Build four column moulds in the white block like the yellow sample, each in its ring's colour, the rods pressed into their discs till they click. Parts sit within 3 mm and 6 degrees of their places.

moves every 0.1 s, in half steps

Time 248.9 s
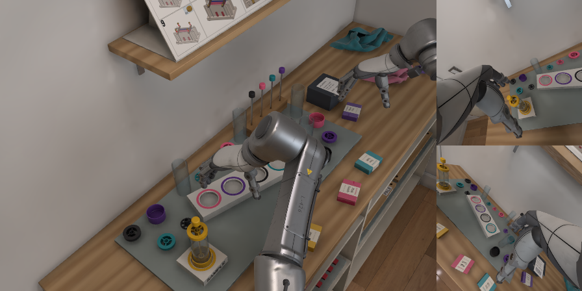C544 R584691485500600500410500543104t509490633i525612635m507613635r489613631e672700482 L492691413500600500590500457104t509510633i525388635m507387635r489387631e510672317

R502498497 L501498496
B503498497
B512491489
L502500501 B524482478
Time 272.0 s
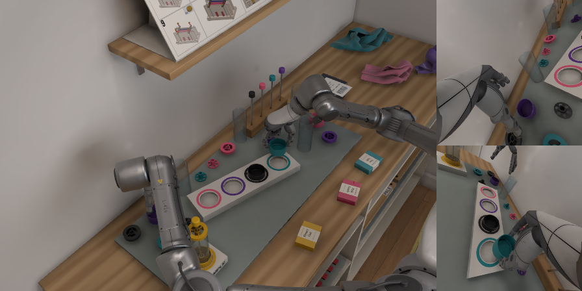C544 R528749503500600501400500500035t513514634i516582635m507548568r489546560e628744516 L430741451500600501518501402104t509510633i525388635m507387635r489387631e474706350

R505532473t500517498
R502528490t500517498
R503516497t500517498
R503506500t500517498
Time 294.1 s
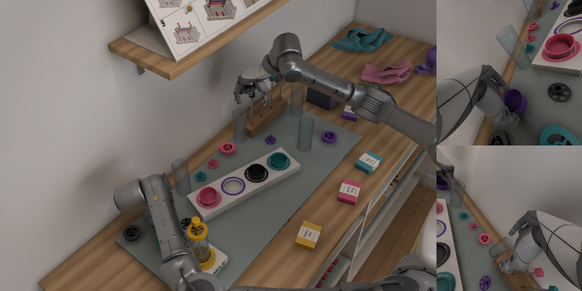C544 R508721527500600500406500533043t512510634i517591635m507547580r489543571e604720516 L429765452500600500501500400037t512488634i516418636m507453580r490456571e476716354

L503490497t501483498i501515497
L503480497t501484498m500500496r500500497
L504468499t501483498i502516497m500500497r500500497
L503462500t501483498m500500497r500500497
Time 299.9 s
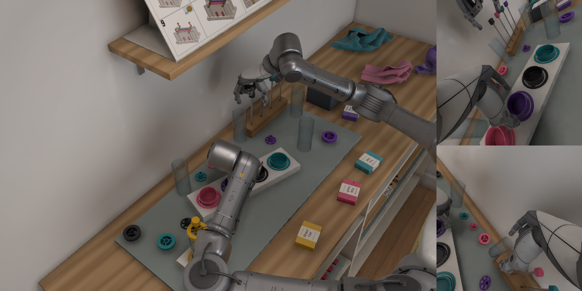C544 R508721527500600500406500533043t512510634i517591635m507547580r489543571e605719516 L490755476500600499500499400046t512493634i517408635m507454575r489457567e478716364

Lm500499504
Lm500499503
L500490503500496500500t501497500i500504500r500500501
L496476510500492500500t501493500i500507500r500500501
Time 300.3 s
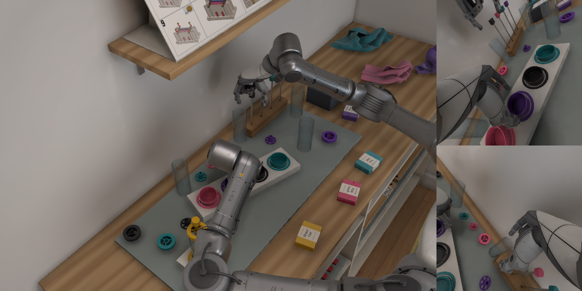C544 R508721527500600500406500533043t512510634i517591635m507547580r489543571e605719516 L490754477500600499501499400044t512491634i517408635m507453580r489457571e478716365

L488466522500486500500t502491500i500510500
L479464539500482500500t502490500i500511500
L469464557501476501500t501492500i499511500
L463466571501472501500t501493500i499506500
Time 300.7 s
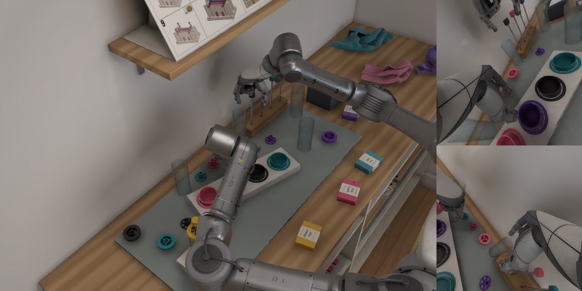C544 R508721527500600500406500533043t512510634i517591635m507547580r489543571e605719516 L485747485500600499514499401026t514480634i516422635m507453580r489457571e480712373

L459478578501470501500t501493500i500505500
L457494583501470501500t499502500
L463518571501470501500t500497499i501509498m500500499r500500499
L472542552501472504500t500499500i500502500m499500500r500499500e538514560
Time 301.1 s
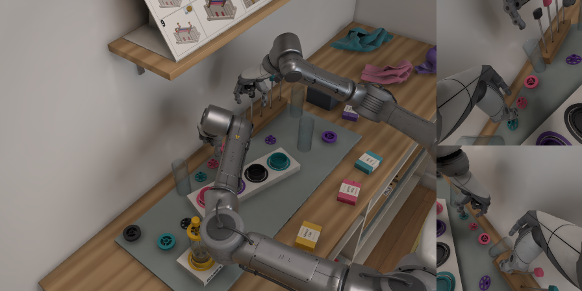C544 R508721527500600500406500533043t512510634i517591635m507547580r489543571e605719516 L476746502501600499536499407020t514477634i517428635m507453580r489457571e488709390

L482554531503476503500t501496500r500500501e527524537
L491556514501480501500m500500501r500500501
L497548503501486501500i500502500
L500532500501492501500t500493499i501508498m500500498r500500498
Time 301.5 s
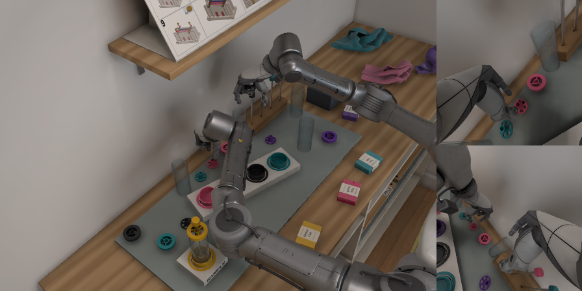C544 R508721527500600500406500533043t512510634i517591635m507547580r489543571e605719516 L473757507501600499549499413016t515473634i517428635m507453580r489457572e492714396

L500520497t500499500i500499500m499500500r500500499
L502510496m500500501
Li499495501r500500501
hold
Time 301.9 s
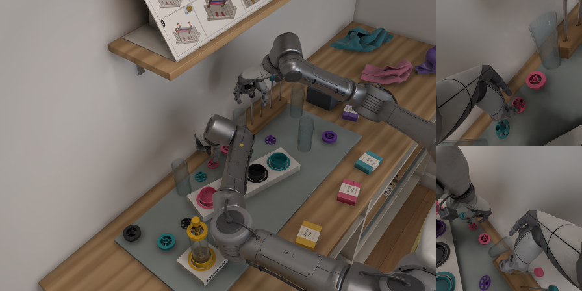C544 R508721527500600500406500533043t512510634i517591635m507547580r489543571e605719516 L473760507500600500550500414015t515472634i517428635m507453581r489457571e492716396

hold
L500508497t501498500i500503500
L500518497t501496500i500505500
L500522497i500505500
L500520497t500497501i500505500
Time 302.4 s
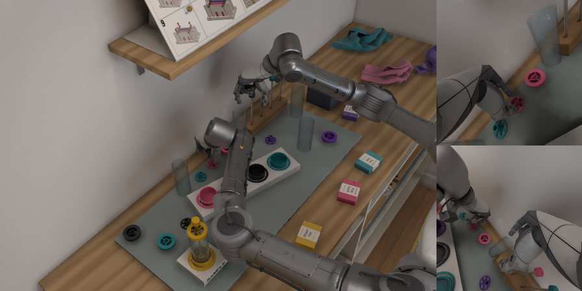C544 R508721527500600500406500533043t512510634i517591635m507547580r489543571e605719516 L473764507500600500550499414010t515468634i517432636m507453581r489457571e493718396

L500512497t500498501i500505500
L502504496t501497500i501505500
L502500496t501495500i501505500
Lt501495500
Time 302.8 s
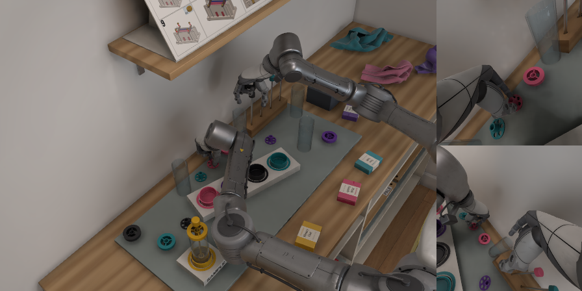C544 R508721527500600500406500533043t512510634i517591635m507547580r489543571e605719516 L473766507500600500550500414005t516466634i517437636m507453581r489457571e493719395

Lt500497499i500504499m500500499
L500496497t501493498i501509497m500500497r500500498
L500488497t501488496i502513495m500500496r500500497
L500474497t501487496r500500497
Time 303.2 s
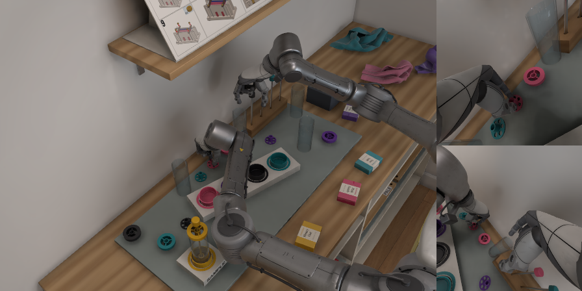C544 R508721527500600500406500533043t512510634i517591635m507547580r489543571e605720516 L473765507500600500550500414003t516465634i517439635m507453578r489456570e493719396

L502464496t501485496i502513496m500500497r500500497
L503462497t501486496m500500497r500500497
L503468497t501486496m500500497r500500497
L501478499t501487496i502514495m500500497r500499497
